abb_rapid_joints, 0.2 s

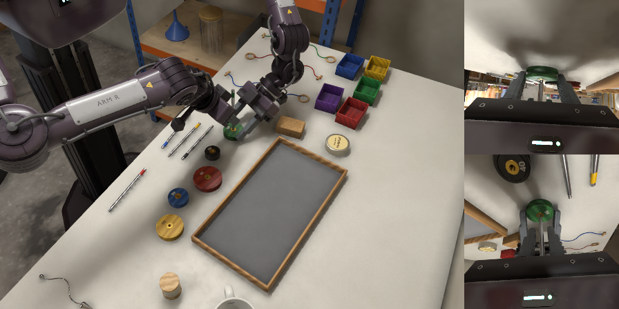R joints 60 21 -86 98 -49 -22 72, 419 126 864, 13 55 -82, -97 23 0, 20. L joints 73 49 -111 83 -39 44 20, 422 133 819, -27 -75 -60, 94 -34 0, 54. Torso joints 754. Camera 846 -446 1571, -38 52 -77, 81 59 0
T_ROB_R: MoveAbsJ [60.1,21.0,-85.9,97.8,-48.6,-22.4,71.6], vmax, fine, tool0;
T_ROB_R: g_MoveTo 20.0;
T_ROB_L: MoveAbsJ [72.7,48.5,-111.4,82.5,-38.7,43.9,19.6], vmax, fine, tool0;
T_ROB_L: g_MoveTo 54.1;
Set_torso [754.5];

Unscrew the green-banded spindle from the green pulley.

T_ROB_R: MoveAbsJ [53.5,18.0,-83.9,102.7,-48.2,-47.4,94.6], vmax, fine, tool0;
T_ROB_L: MoveAbsJ [72.8,48.4,-111.4,82.4,-38.7,44.0,19.6], vmax, fine, tool0;
T_ROB_L: g_MoveTo 44.6;
